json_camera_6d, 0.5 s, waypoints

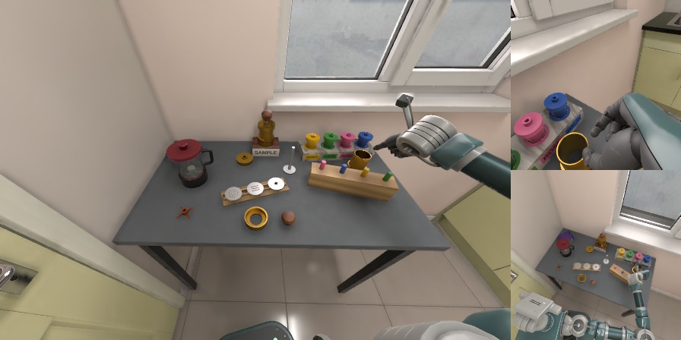R 437 -80 592, -19 16 97, 95 -22 22, 6, tips 16 31 123, 16 62 124, 6 43 73, -10 40 65, -21 39 59. Base. Head -13 44. Camera 516, 0 -72 -70
{"arm": {"position": [0.437, -0.080, 0.592], "rotation": [-0.247, -0.963, 0.108, 0.950, -0.219, 0.222], "gripper": 0.006, "thumb": [0.016, 0.031, 0.123], "index": [0.016, 0.062, 0.124], "middle": [0.006, 0.043, 0.073], "ring": [-0.010, 0.040, 0.065], "little": [-0.021, 0.039, 0.059]}, "base": [0.000, 0.000, 0.000], "head": [-0.226, 0.769]}

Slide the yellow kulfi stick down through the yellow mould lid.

{"arm": {"position": [0.394, -0.003, 0.540], "rotation": [-0.186, -0.978, 0.099, 0.970, -0.167, 0.176], "gripper": 0.015, "thumb": [0.015, 0.025, 0.125], "index": [0.015, 0.068, 0.126], "middle": [0.006, 0.043, 0.074], "ring": [-0.010, 0.040, 0.066], "little": [-0.021, 0.039, 0.059]}, "base": [0.000, 0.000, 0.000], "head": [-0.226, 0.769]}
